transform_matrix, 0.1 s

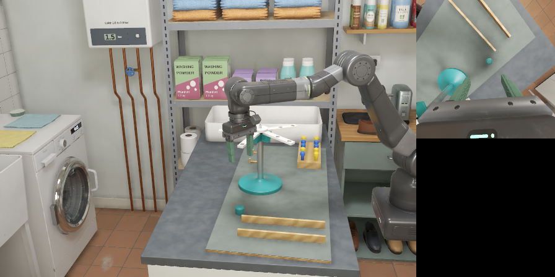R 663 171 221, -3 2 -100, 69 73 0, 70. Base. Camera 544 1570 819, 15 -92 -36, -99 -14 -4
matrix: -0.725 0.688 -0.029 0.663 0.687 0.726 0.022 0.171 0.036 -0.003 -0.999 0.221; gripper: 0.070
base: 0.000 0.000 0.000

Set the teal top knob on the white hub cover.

matrix: -0.812 0.584 -0.008 0.666 0.584 0.812 0.009 0.182 0.011 0.003 -1.000 0.161
